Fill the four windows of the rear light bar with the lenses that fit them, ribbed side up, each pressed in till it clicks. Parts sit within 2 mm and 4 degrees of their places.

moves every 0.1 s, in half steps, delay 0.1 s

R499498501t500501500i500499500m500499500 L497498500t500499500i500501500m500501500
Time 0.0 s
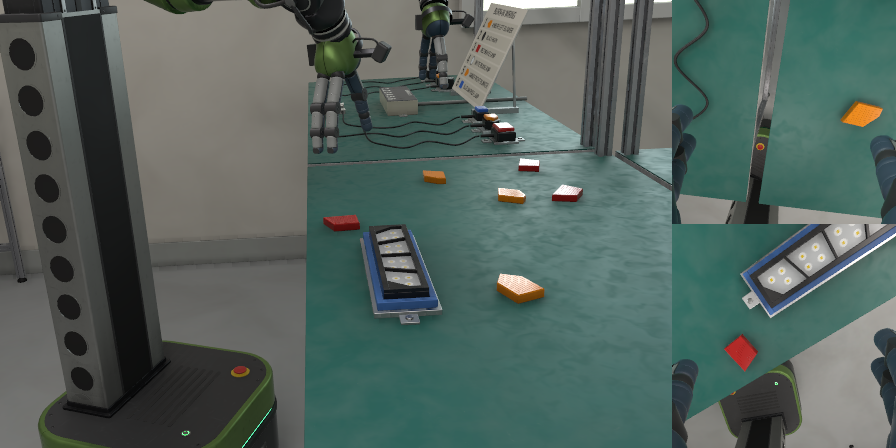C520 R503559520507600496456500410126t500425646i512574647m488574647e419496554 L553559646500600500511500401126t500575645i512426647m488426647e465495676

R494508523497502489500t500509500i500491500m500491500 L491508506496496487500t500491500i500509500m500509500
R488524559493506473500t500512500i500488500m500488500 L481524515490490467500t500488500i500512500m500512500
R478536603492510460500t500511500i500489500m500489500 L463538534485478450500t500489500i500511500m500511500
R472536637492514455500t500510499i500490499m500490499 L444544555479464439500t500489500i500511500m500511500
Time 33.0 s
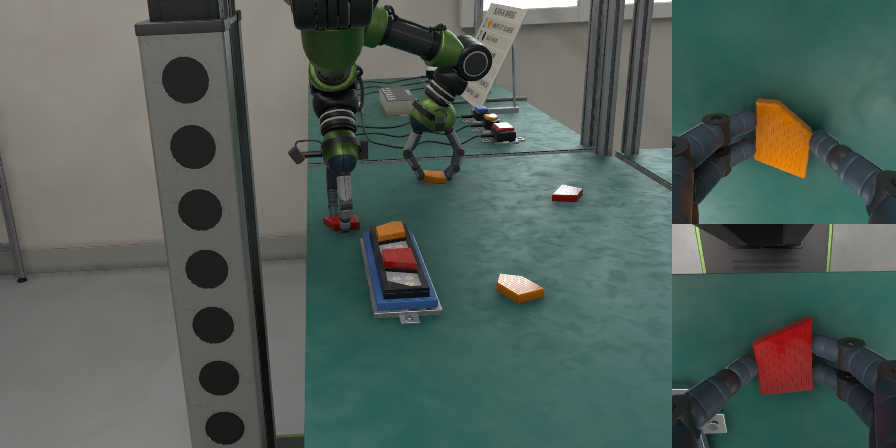C520 R500602544500600502489498599037t500473645i512528647m488527647e499506483 L547601608503600500400503504038t500527645i512472647m488472646e489506585

R499470493516500499500 L493468496507500487500
R497458486527500499500 L487456493511500477500
R497462483527500499500 L485462493511500477500
L492474494
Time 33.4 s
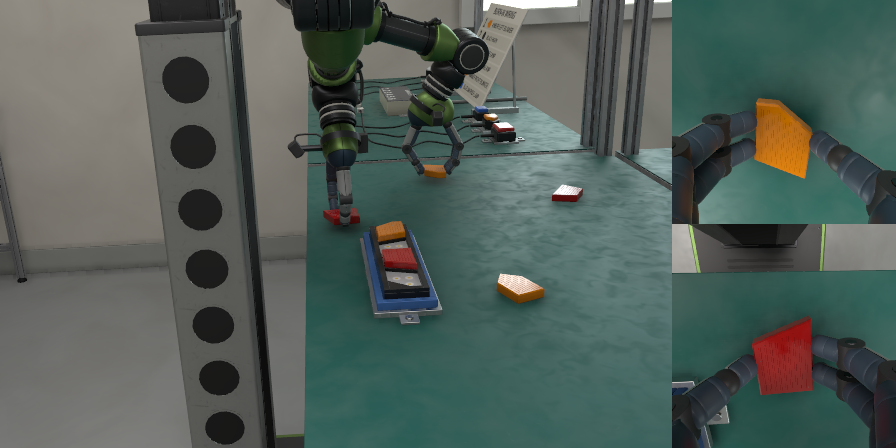C520 R500598544500600509489492599037t500473645i512527646m488527646e499507477 L547597608508600502400507505038t500527645i512472646m488472646e484506583

R499490496
L500498500500500497500
hold
hold
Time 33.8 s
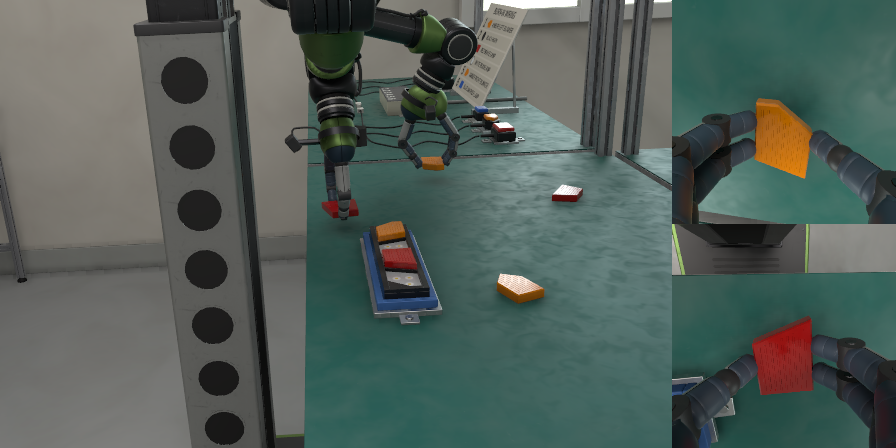C520 R499595542500599516489484598037t500473645i512527646m488527646e499506470 L546594607514599506401514505038t500527645i512472646m488472646e478505581

hold
L499498499
R499496496501502501500
R504478482508518503500
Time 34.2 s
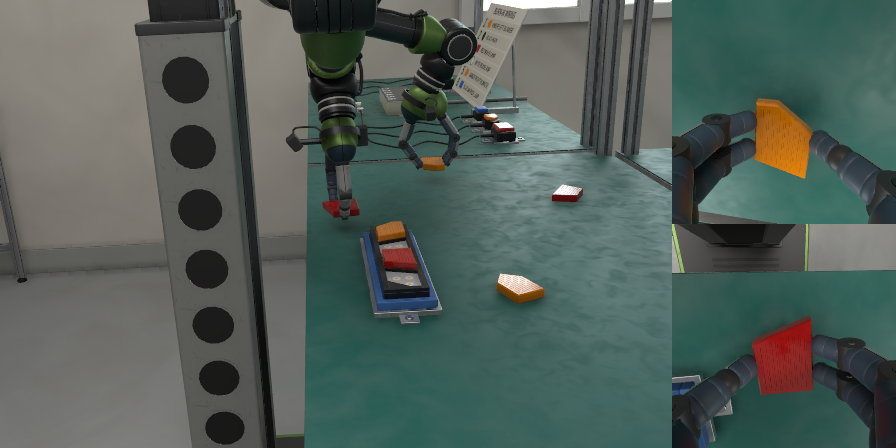C520 R500595543500599516489484598037t500473645i512527646m488527646e499506470 L546594607514599505401514505038t500527645i512472646m488472646e478505581

R512458463517536506500
R522452439523558509500
R529456424524574513500
R533468411518586516500
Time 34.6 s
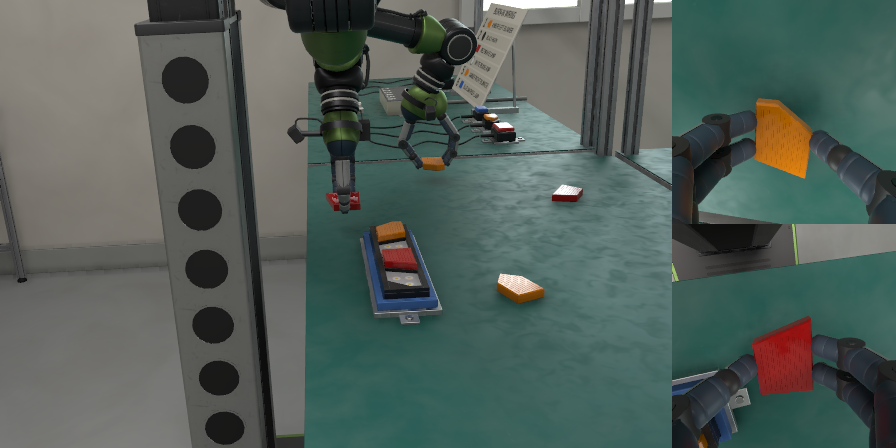C520 R502589537501597524511476596037t500473645i512527646m488527646e497504455 L546594607514599505401514505038t500527645i512472646m488472646e478505581

R535478410511592517500
R533486411506592517500
R532492413503592517500
R532496413503592514500
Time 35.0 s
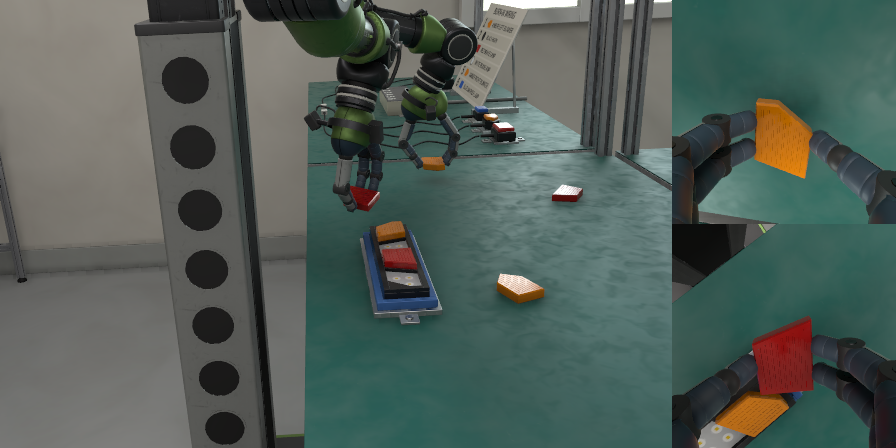C520 R508585522506596529559473576037t500473645i512527646m488527646e485499442 L546594607514599505401514505038t500527645i512472646m488472646e478505581

R533502414500592514500
R532506415493592515500
R532512421481588518500
R529518432470576521500
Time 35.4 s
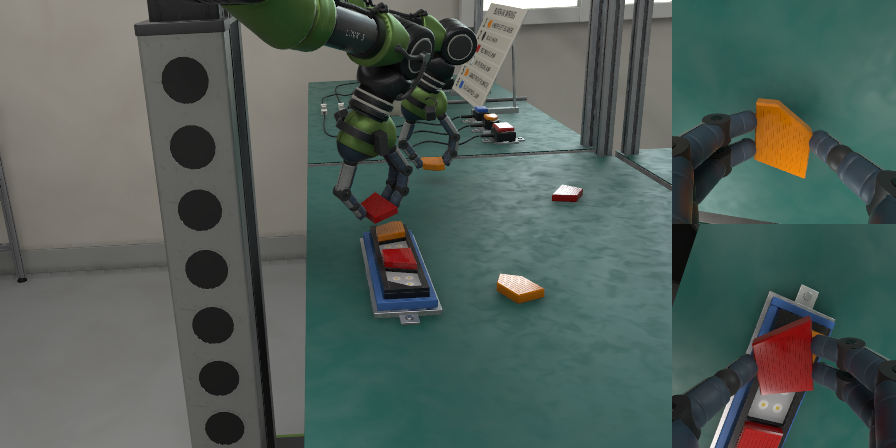C520 R513585508511597523591481536037t500473645i512527646m488527646e467495445 L546594607514599505401514505038t500527645i512472646m488472646e478505581

R526522446466562522500
R519522465472542520500
R511518480482524513500
R506512492
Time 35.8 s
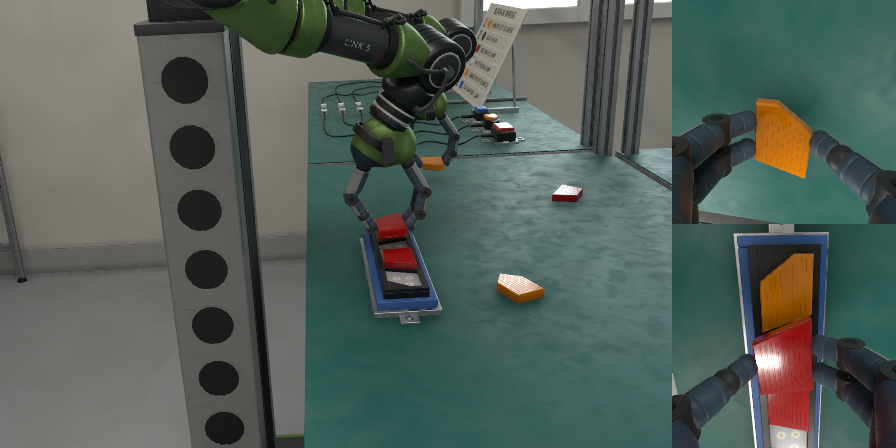C520 R517588499505600506600495507037t500473645i512527646m488527646e466498454 L546594607514599505401514505038t500527645i512472646m488472646e478505581

hold
R499502499
hold
hold
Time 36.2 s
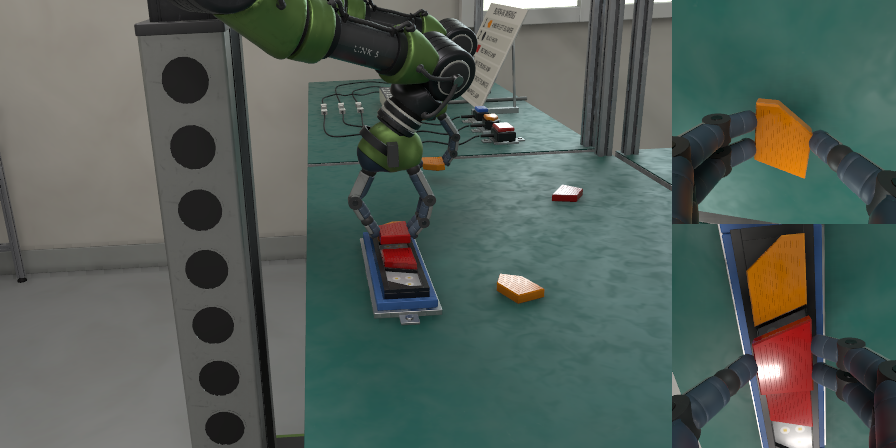C520 R518590498502600502600498503037t500473645i512527646m488527646e467499456 L546594607514599505401514505038t500527645i512472646m488472646e478505581

hold
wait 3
R500500503
hold
hold
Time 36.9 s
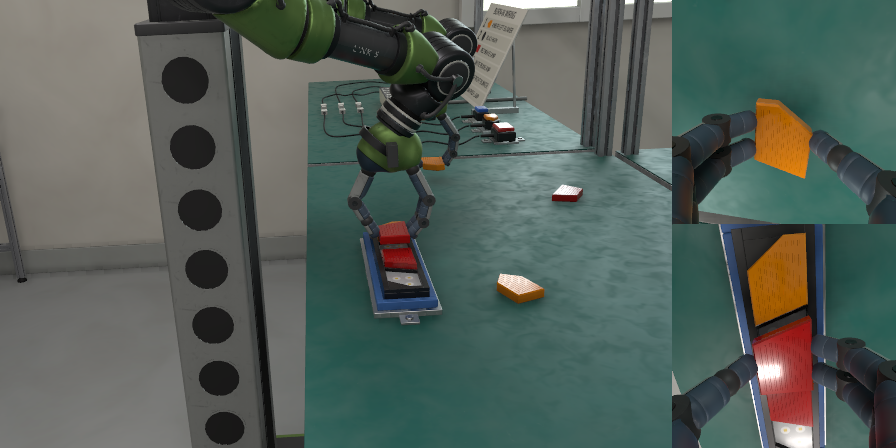C520 R518590498503600502600497503037t500473645i512527646m488527646e467499456 L546594607514599505401514505038t500527645i512472646m488472646e478505581

hold
hold
R500506500
R500512500500498500500
R500518500
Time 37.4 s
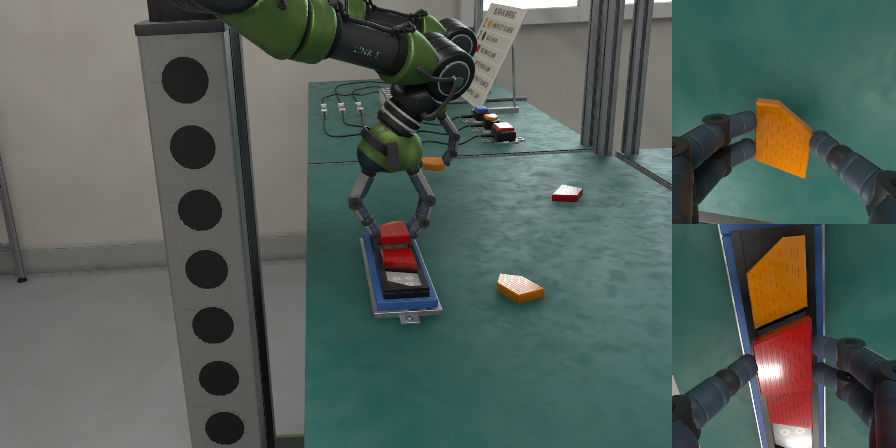C520 R518591498502600502600497503037t500473645i512527646m488527646e468499456 L546594607514599505401514505038t500527645i512472646m488472646e478505581

R500518500
R500516500
R500510500
R500506500
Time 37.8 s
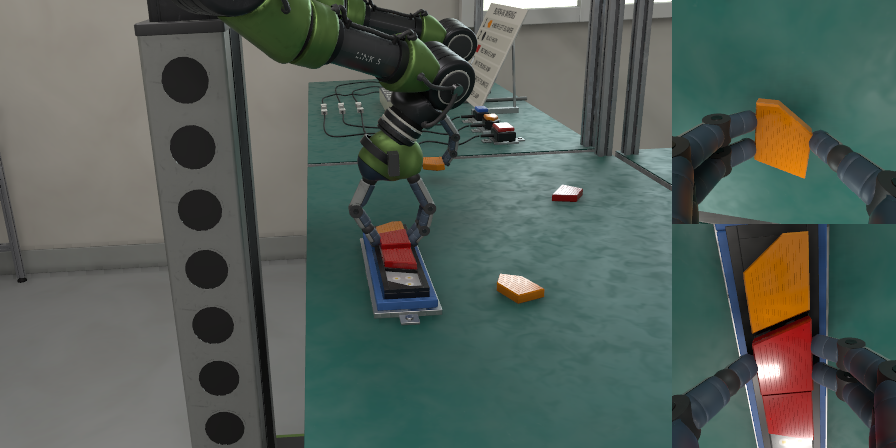C520 R518594498502600502600497504037t500473645i512527646m488527646e469499457 L546594607514599505401514505038t500527645i512472646m488472646e478505581

hold
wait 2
Rt500504499i500497499m500497499
Rt500501500i500500501m500499500
R499498501t500498500i500501500m500502500
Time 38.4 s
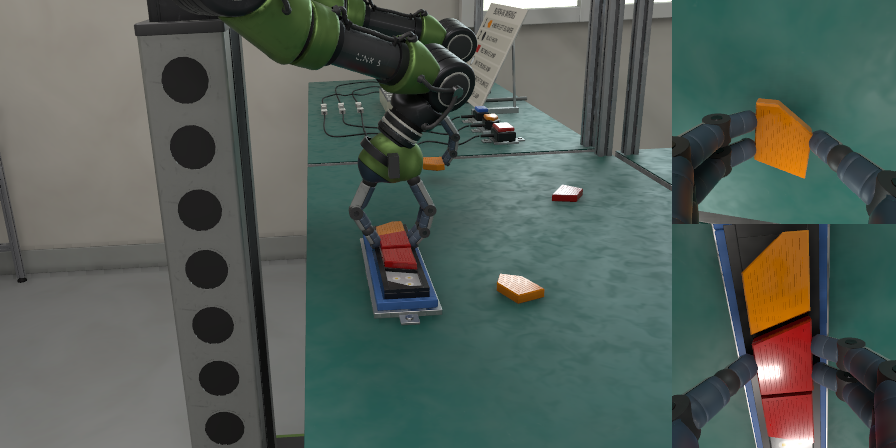C520 R518594498503600502600497504038t500472645i512527646m488527646e469500457 L546594607514599505401514505038t500527645i512472646m488472646e478505581

Rt500497500i500503500m500503500
Rt500496500i500504500m500504500
Rt500492500i500508500m500508500
hold
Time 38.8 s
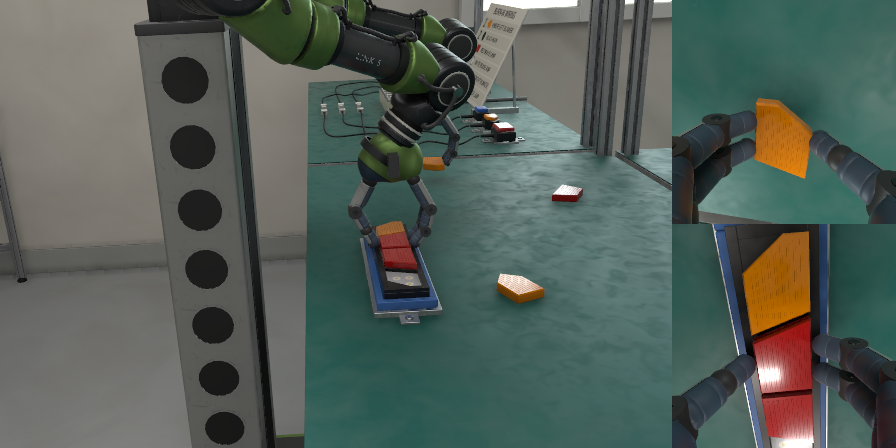C520 R518594499503600502600497504045t500469645i512531647m488531646e469499457 L546594607514599505401514505038t500527645i512472646m488472646e478505581

hold
hold
hold
R499490499t500499500
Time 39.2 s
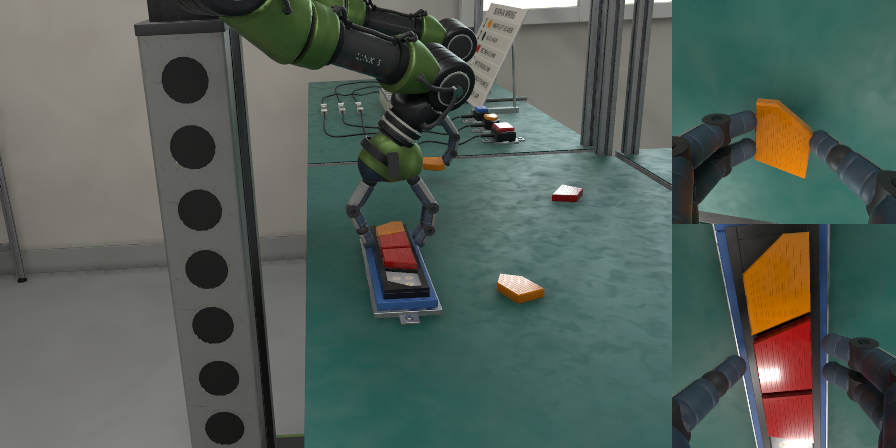C520 R518594499502600502600497504056t500463645i512536647m488536646e469499457 L546594607514599505401514505038t500527645i512472646m488472646e478505581

R499472499
R479464498499502501500
R448472498497502503500
R434492498497502506500
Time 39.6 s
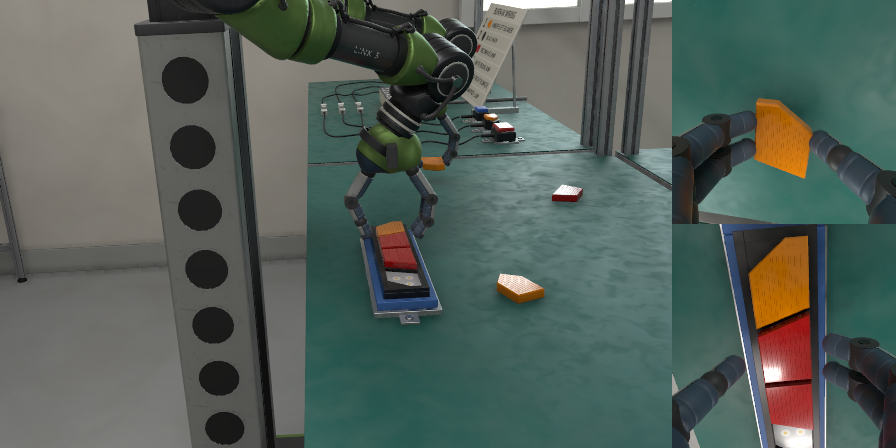C520 R515589499502600501600498503057t500462645i512536647m488537646e467498454 L546594607514599505401514505038t500527645i512472646m488472646e478505581

R449510497
R476522498
R492528500
R499528501
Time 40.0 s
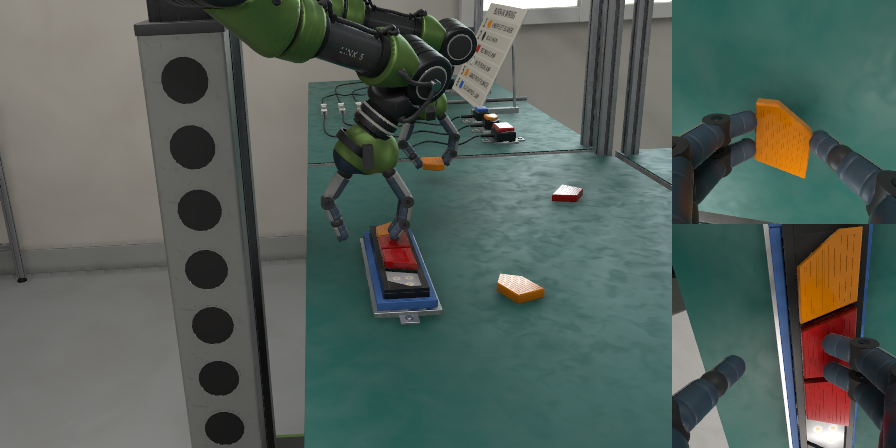C520 R509592498500600500600500503057t500462645i512536646m488536646e467497450 L546594607514599505401514505038t500527645i512472646m488472646e478505581

R499528501m500501501
R497530500i500502501
R497528500i500502502m500502502
Ri500503503
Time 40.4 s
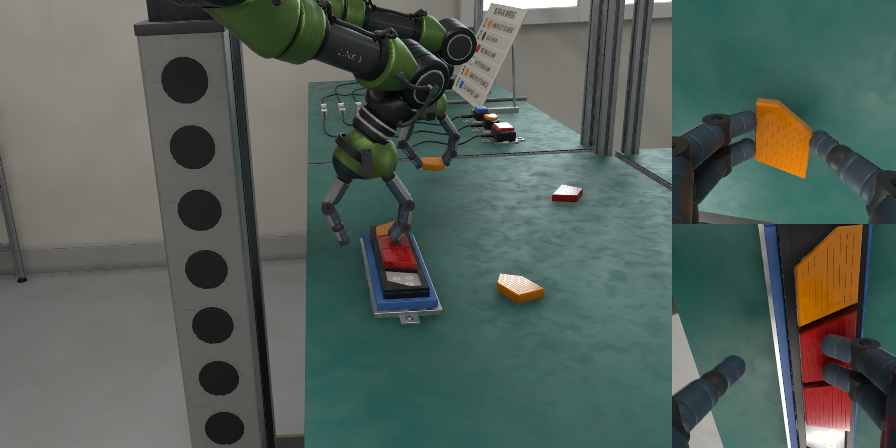C520 R509592498503600500600497502056t500462645i512535644m488535644e467496449 L546594607515599505401514505038t500527645i512472646m488472646e478505581

Rm500503503
Ri500504503
Ri500505504m500504504
R497520500m500505504 L500494494
R497498500i500506504 L495474472501498496500
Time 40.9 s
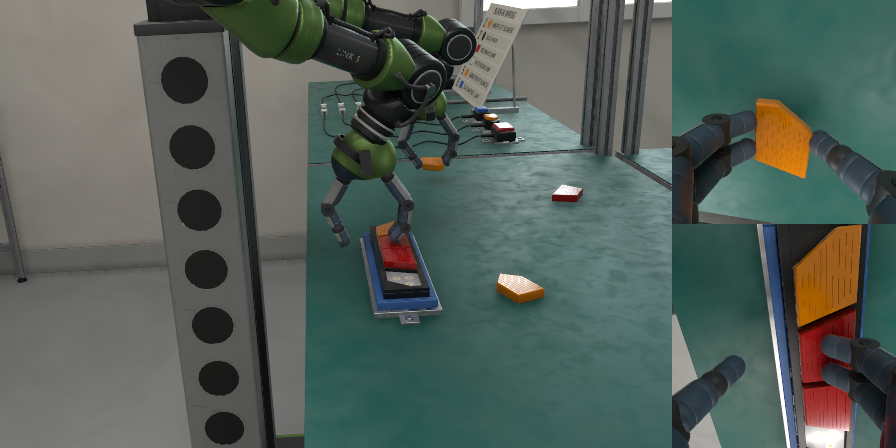C520 R509592498504600501600496502056t500462645i512535645m488535645e467496448 L546594607515599505401514505038t500527645i512472646m488472646e478505581

R503474497500500508500i500506504m500506504 L488452439500498489500
R533462482504504501500i500506503 L480442399496498482500
R568456461509510492500i500502500m500502500 L471448368489500480500
R600462436509516477500i500497498m500497498 L466460348479500481500
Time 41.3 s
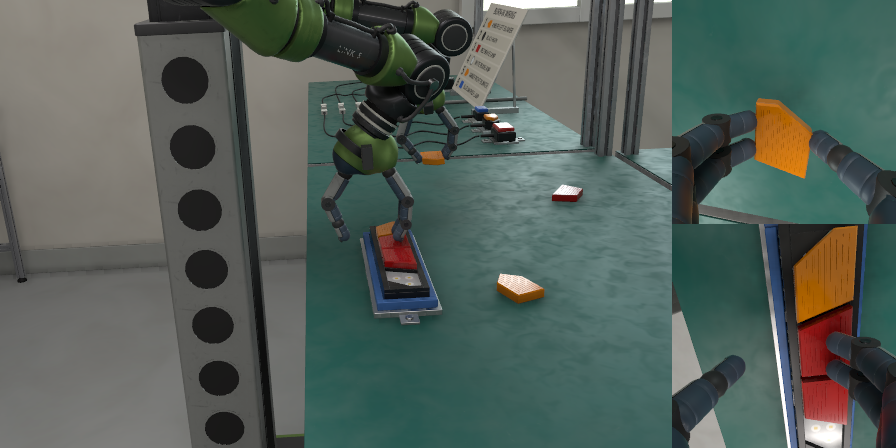C520 R512589497503600502600497502062t500462645i512541649m488541649e462496453 L544587596521598505402520504038t500527645i512472646m488472646e466502584

R619472419504520470500 L464470341472502486500
R629478406497524466500 L465478338468502495500
R634482396492526469500i500499499 L466484337467502504500
R631486385489530474500 L470488336470502510500
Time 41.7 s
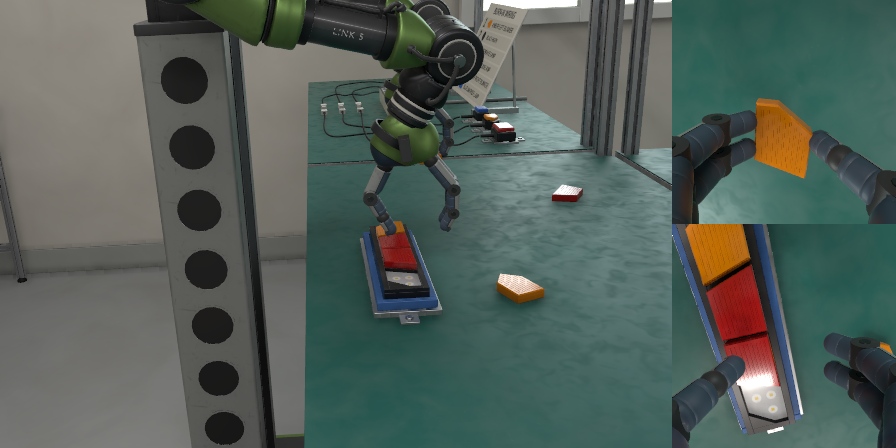C520 R528584486516599505598484491058t500462645i512537647m488537647e457496469 L539583574528596494404528502038t500527645i512472646m488472646e460499594

R625486377487532479500 L470490333473502513500
R613488367489534486500 L469494331474502514500
R599488358489534491500 L466496331479502515500
R580488348490536496500 L467498330480500514500
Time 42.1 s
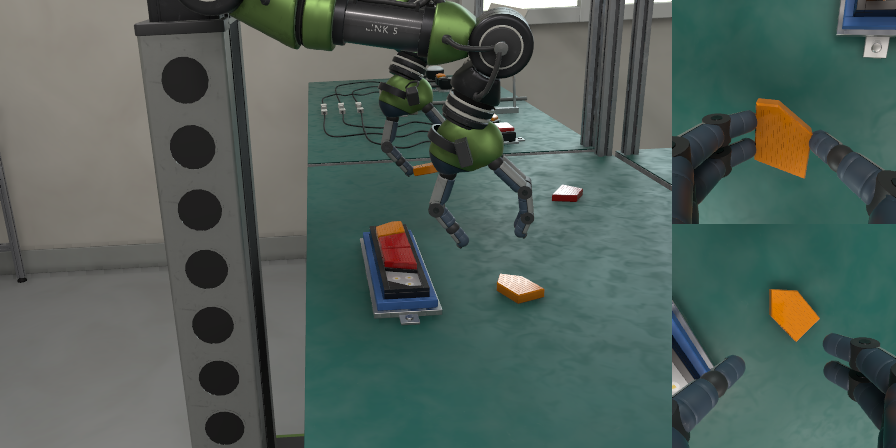C520 R551582464529596495592471474058t500462645i512537647m488537647e473502484 L533581543522595479402522498038t500527645i512472646m488472646e473502604

R561486339490538499500 L467500330484500513500
R534486335490540499500 L467504330487500513500
R510486330492540500500 L466506331490500513500
R480488332490540501500 L467508330498500513500
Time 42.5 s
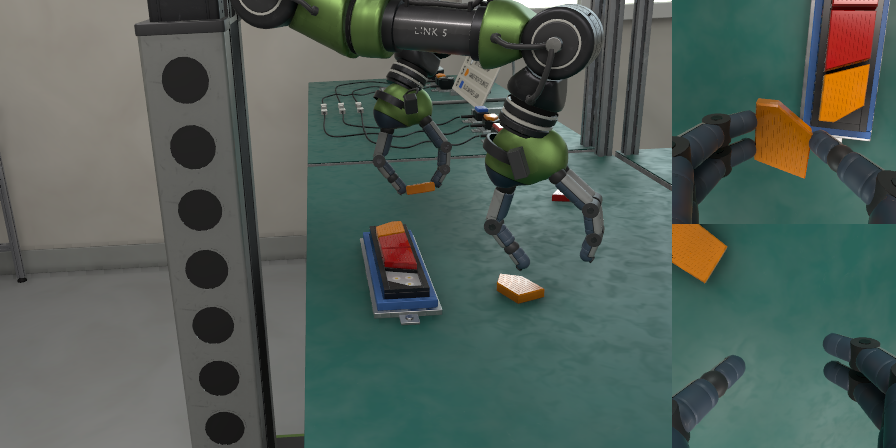C520 R560580442528595486585468459058t500462645i512537647m488537647e486505484 L529581519516595473401516497038t500527645i512472646m488472646e485505600

R457488334491540503500 L467512330507498513500
R435490343491538506500 L467518327523498514500
R419490349491536508500 L467524333534498514500
R405490358491534511500 L473528353540498512500
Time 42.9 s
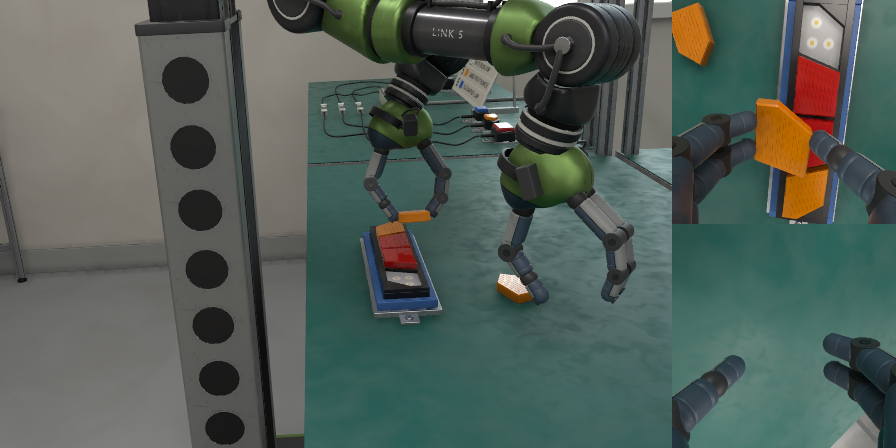C520 R554578411522594476573467440058t500462645i512537647m488537647e498507477 L523584488509597478400508496038t500527645i512472646m488472646e502505572

R395490365491532511500 L477530385540498509500
R386488373493530510500 L484524429528498506500
R381486382491528508500 L489516466
R382484394491524506500
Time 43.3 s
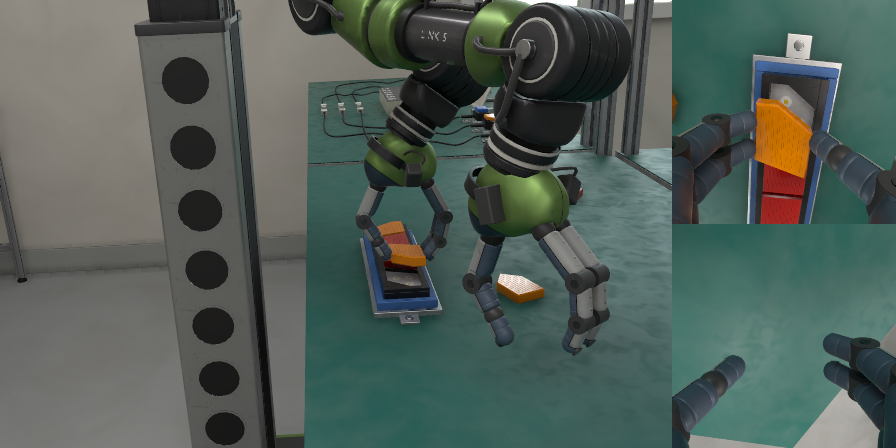C520 R537577388512595470563469429058t500462645i512537647m488537647e503506469 L519589470504600499400504497038t500527645i512472646m488472646e510496545

R392484413493520501500
R421486440494514500500
R454490464
R479494484
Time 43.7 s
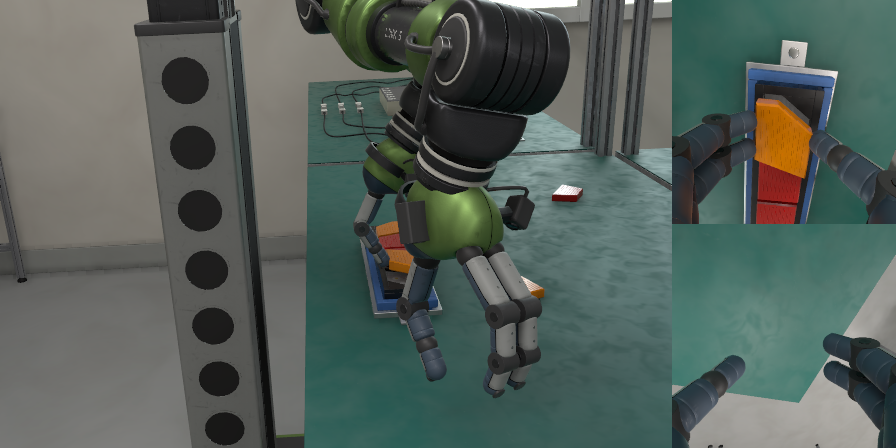C520 R520575375508594466556467424058t500462645i512537647m488537647e503506463 L519590470503600500400503496038t500527645i512472646m488472646e510495544

hold
hold
hold
hold
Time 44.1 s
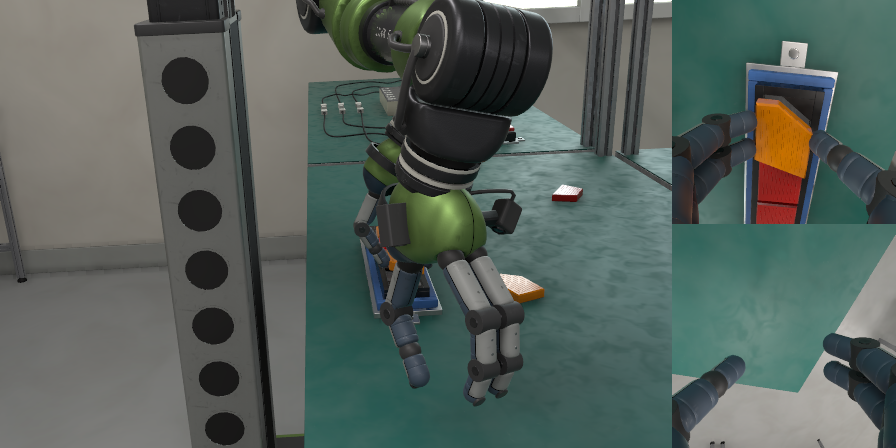C520 R519575373508593465555467424058t500462645i512537647m488537647e503505462 L519590470503600500400503496038t500527645i512472646m488472646e510495544

hold
hold
L499500504
R497498503
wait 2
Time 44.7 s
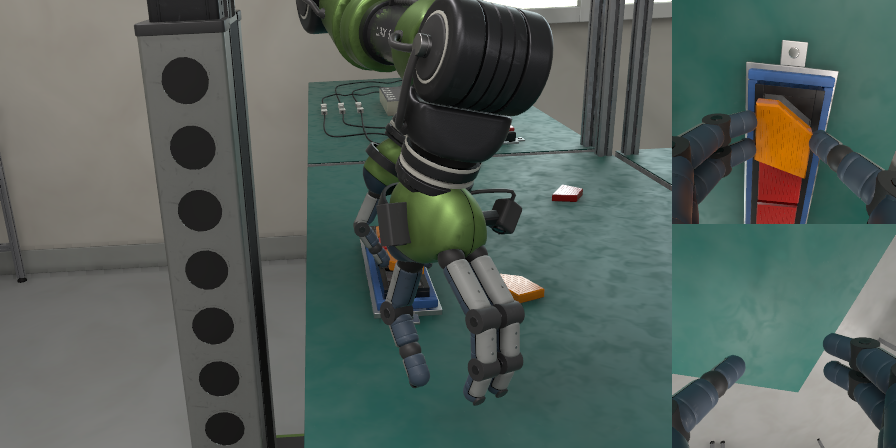C520 R519575373507593465555467424058t500462645i512537647m488537647e503505462 L519590470503600500400503496038t500527645i512472646m488472646e510496545

hold
hold
L496506504
L496514504500502500500
L496520504
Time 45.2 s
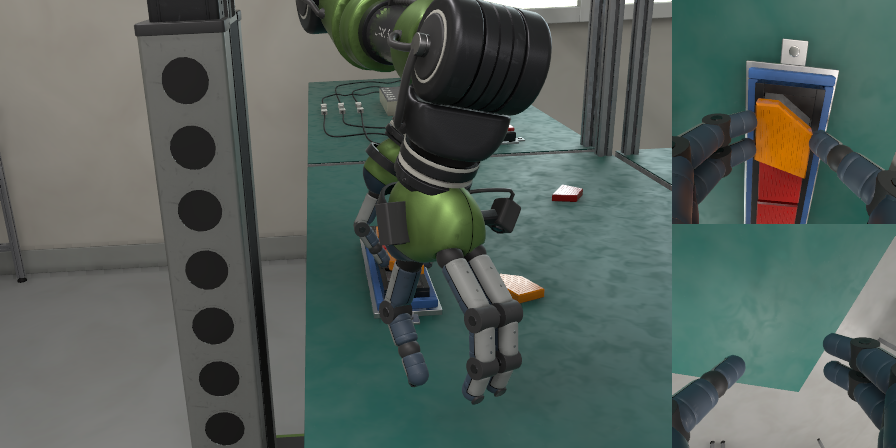C520 R519575373507593465555467424058t500462645i512537647m488537647e503506463 L519590470503600500400503496038t500527645i512472646m488472646e510495544

L497518503
L499516501
L497512503
L497508503
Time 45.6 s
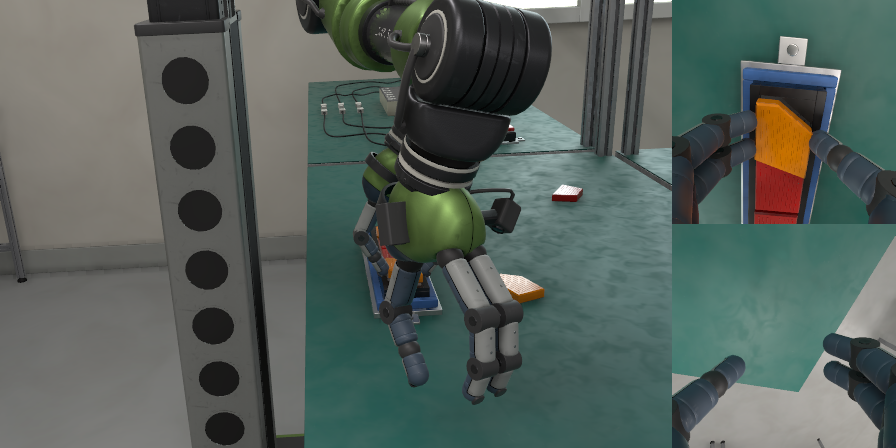C520 R519575373507593465555467424058t500462645i512537647m488537647e503506463 L519593470503600500400503497038t500527645i512472646m488472646e510494543

hold
hold
hold
Lt500494499i500506499m500506499
R499498501 Lt500498500i500502500m500502500
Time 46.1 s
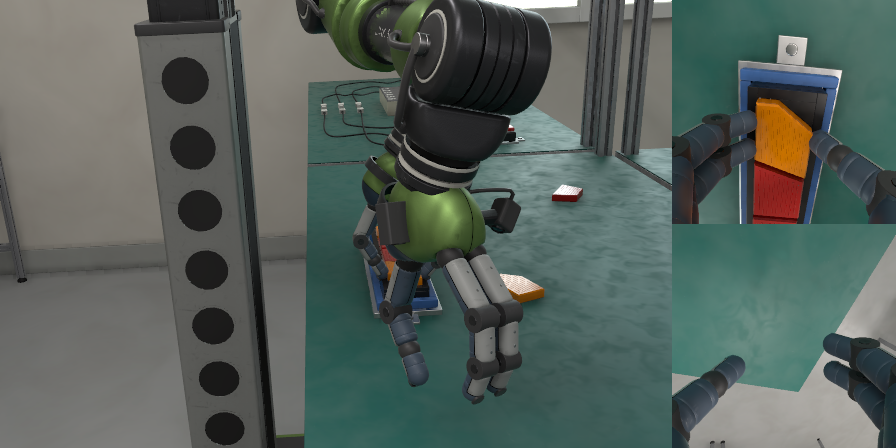C520 R519575373507593465555467424058t500462645i512537647m488537647e503505463 L519594470503600500400503497040t500528645i512471647m488472647e511494542

L499500501t500501500i500499500m500499500
Lt500502500i500498500m500498500
Lt500504500i500496500m500497500
Lt500505500i500496500m500496500
Lt500511500i500491500m500490500
Lt500511500i500494500m500493500
Lt500509500
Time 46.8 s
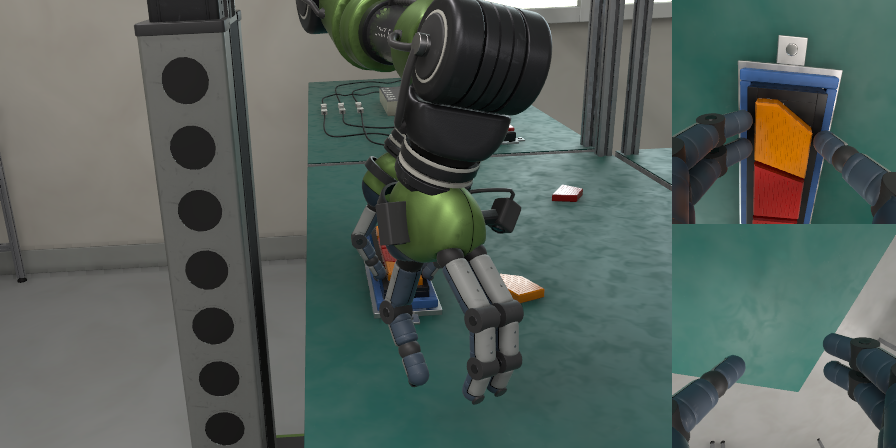C520 R519575373507593465555467424058t500462645i512537647m488537647e503506462 L519594470503600500400503497052t500535645i512466647m488466647e511494542

Lt500502500
L499496501t500499500
L497480503t500498500
L491464503
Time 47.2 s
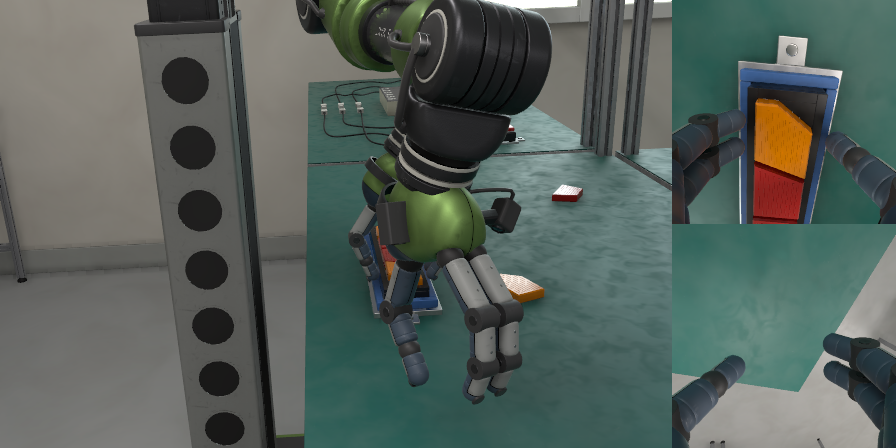C520 R519575373507593465555467424058t500462645i512537647m488537647e503506463 L519594470503600500400503497059t500540645i512463647m488463646e511494542

L463464505500500503500t500499500
L435478508501498507500
L438502508
R499498501 L462516504
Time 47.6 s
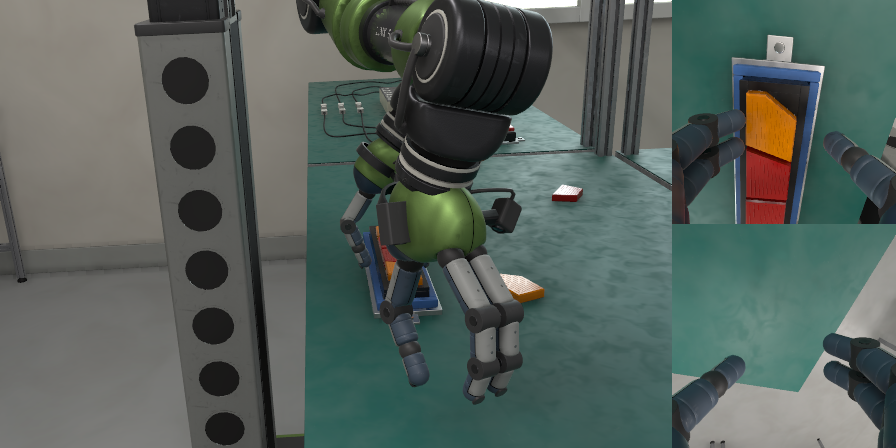C520 R519575373507593465555467424058t500462645i512537647m488537647e503506463 L513589471501600500400501497058t500539645i512463647m488463646e507497547

L486526503
L496526501
L500526503
L499532504i500499501
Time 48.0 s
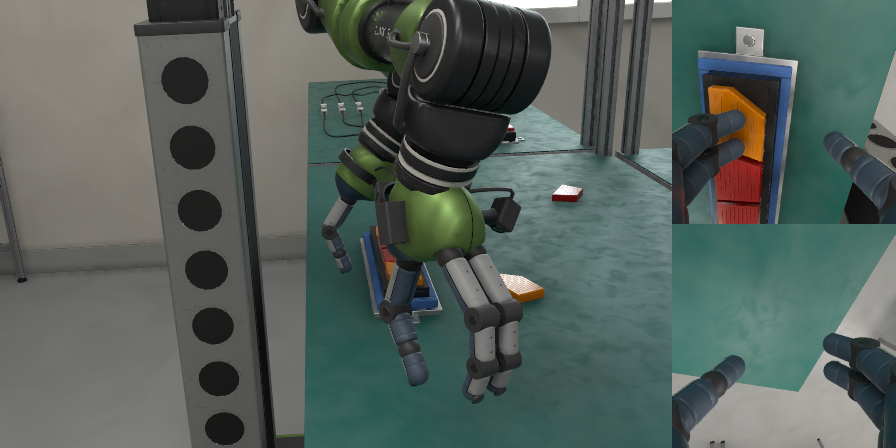C520 R519574373508593465555467424058t500462645i512537647m488537647e503505462 L510592471501600500400501496058t500539645i512464646m488463646e507496545

L499530504
Lm500498502
Li500497503m500498503
Li500496503
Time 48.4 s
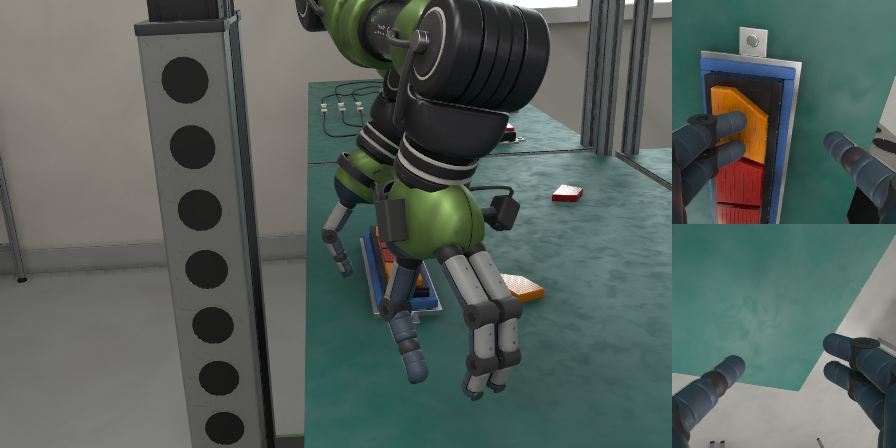C520 R519574374508593465555467424058t500462645i512537647m488537647e503505462 L510593471504600500400504495057t500539645i512465644m488464644e506496545

Li500496504m500497504
hold
L499512504t500508500i500486504m500488504
L499486504t500514500i500477503m500479503
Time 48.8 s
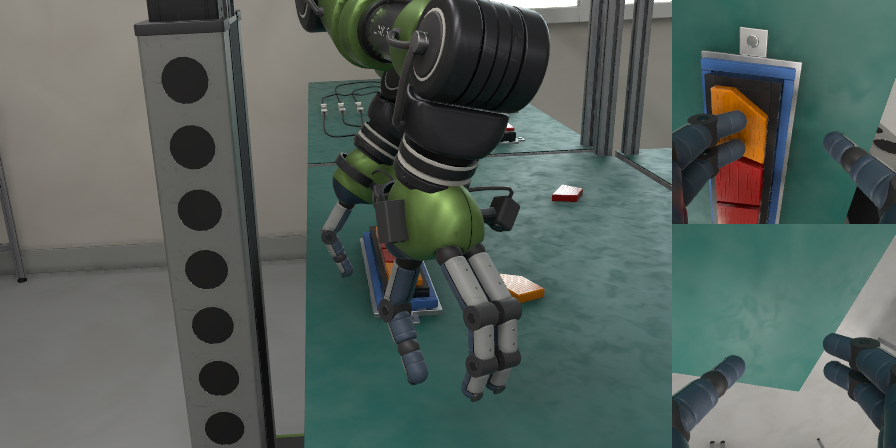C520 R519574374508593465555467424058t500462645i512537647m488537647e503505462 L510592471504600500400504495057t500539645i512465645m488464645e506496545

L506468511491504508500i500474501m500477501
L520456526476502504500i500476499m500478499
L535448553458502497500i500496498m500496498
L554450587444502488500i500506499m500505499
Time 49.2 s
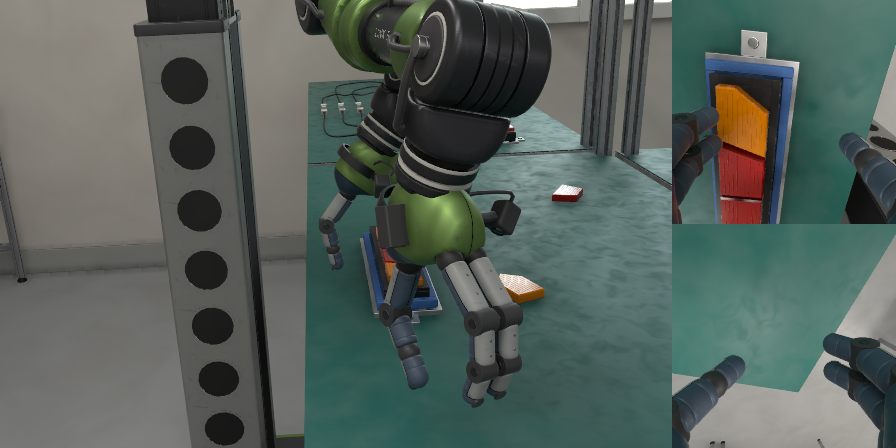C520 R519575372507593465555467423058t500462645i512537647m488537647e503506462 L511588472502600494400502496094t500552645i512440647m488441647e504502558

L571452609448500484500i500509500m500508500
L584456619465500484500i500506500
L588460618483498486500m500503500
L592464614497498486500i500502500
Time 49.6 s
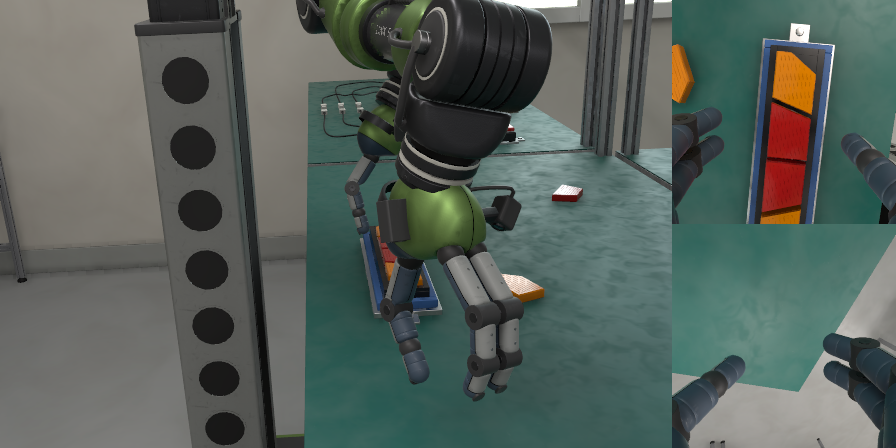C520 R519574374508593465555467424058t500462645i512537647m488537647e503506463 L521581486508595469400507495088t500552645i512447647m488448647e499506580

L594466615506498486500
L594466618509498486500
L592464620511496486500
L591460621514496486500
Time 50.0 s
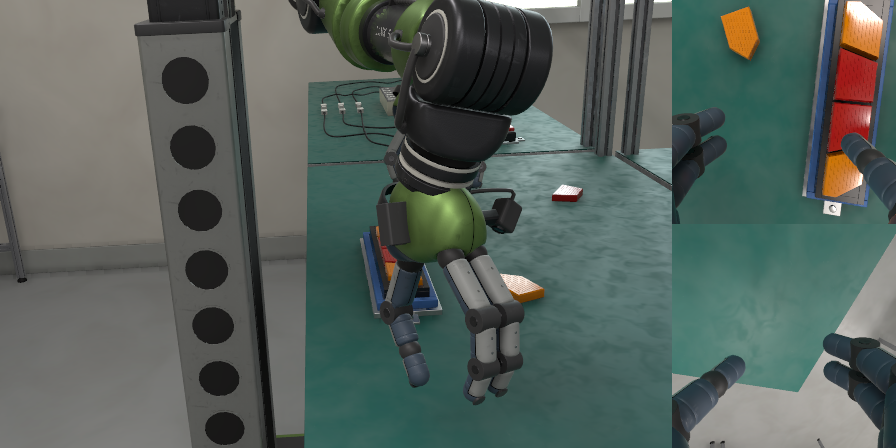C520 R519575373508593465555467424058t500462645i512537647m488537647e503505462 L537575504515594469401514495086t500552645i512449647m488449647e493506590

L587458614516496487500
L578454602513496487500
L560458578
L536466551504498493500
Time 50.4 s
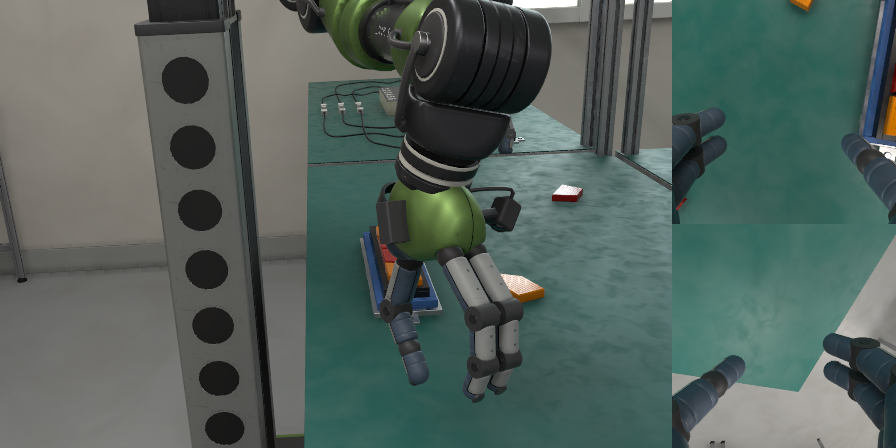C520 R519574373508593465555467424058t500462645i512537647m488537647e503505462 L553568524522594475403522494086t500552645i512449647m488449647e489506592

L517478526
hold
hold
hold
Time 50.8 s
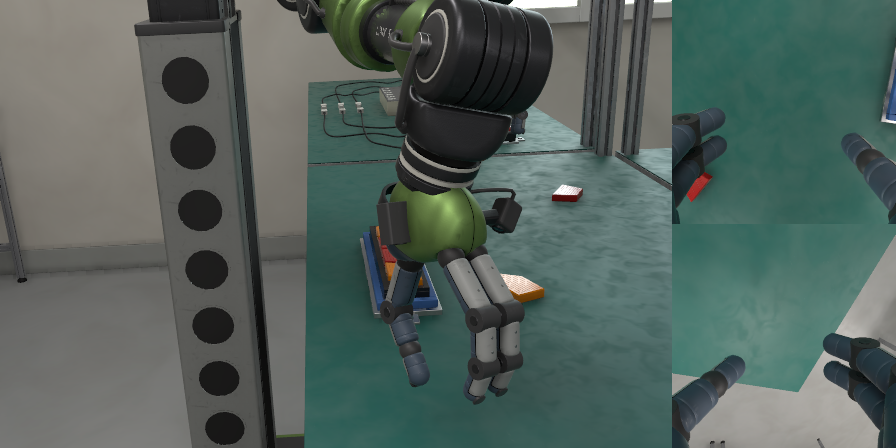C520 R519575373507593465555467424058t500462645i512537647m488537647e503505462 L556565529524594477403524494086t500552645i512449647m488449647e488506592

L500498503
hold
hold
hold
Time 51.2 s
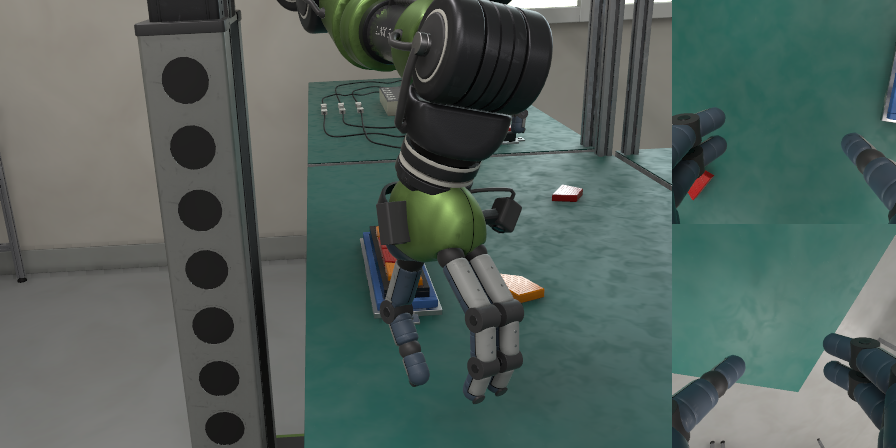C520 R519574373507593465555467424058t500462645i512537647m488537647e503505462 L556564529525594477403524494086t500552645i512449647m488449647e488506591

hold
hold
hold
hold
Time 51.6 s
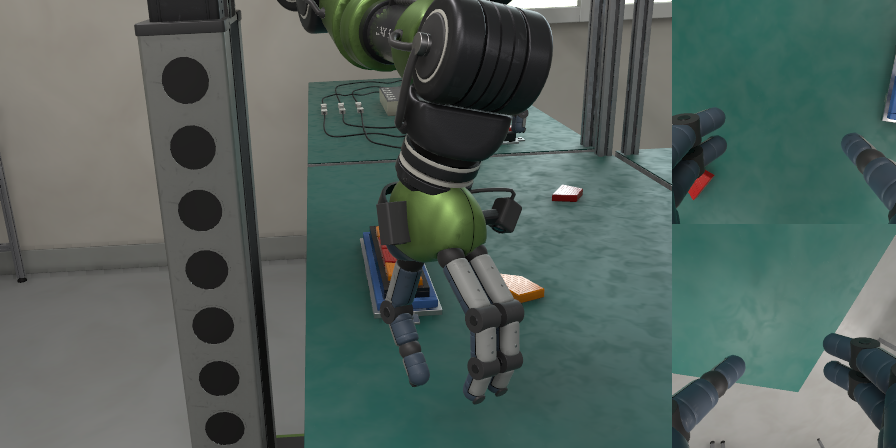C520 R519575373507593465555467424058t500462645i512537647m488537647e503505462 L556564529525594477403524494086t500552645i512449647m488449647e488506591

done
